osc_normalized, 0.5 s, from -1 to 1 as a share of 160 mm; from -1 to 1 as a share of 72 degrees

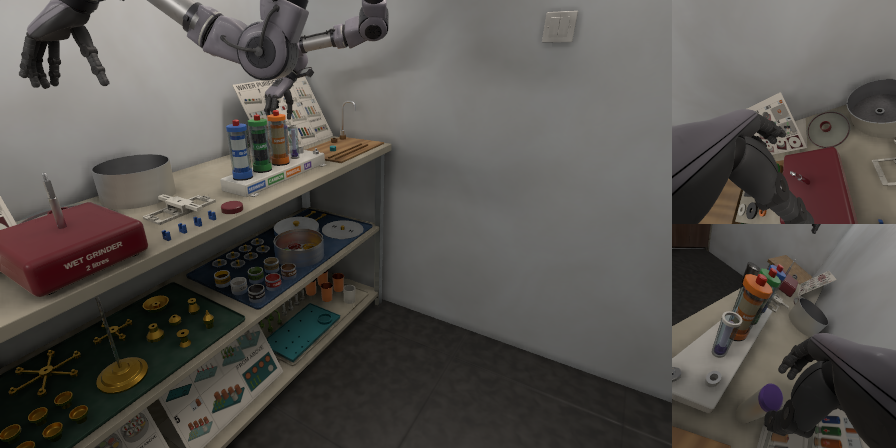R 384 -447 975, 0 0 -100, 54 84 0, 53, tips 15 12 124, 24 81 125, 5 81 125, -11 40 66, -27 38 59. L 553 285 1184, 0 0 -100, -100 0 0, 96, tips 15 12 123, 26 -105 124, 5 -106 125, -16 -106 122, -40 -102 103. Base. Camera -79 1014 1252, 17 -89 -42, -98 -17 -3

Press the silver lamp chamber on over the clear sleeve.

[0.000, -0.005, -0.149, 0.000, 0.000, 0.000, -0.12, 0.000, 0.000, 0.000, 0.000, 0.000, 0.000, 0.000, 0.000, 0.000, 0.000, 0.000, 0.000, 0.000, 0.000, 0.000, 0.000, 0.000, 0.000, 0.000, 0.000, 0.000, -1.00, 0.000, 0.000, 0.000, 0.000, 0.000, 0.000, 0.000, 0.000, 0.000, 0.000, 0.000, 0.000, 0.000, 0.000, 0.000, 0.000, 0.000, 0.000]
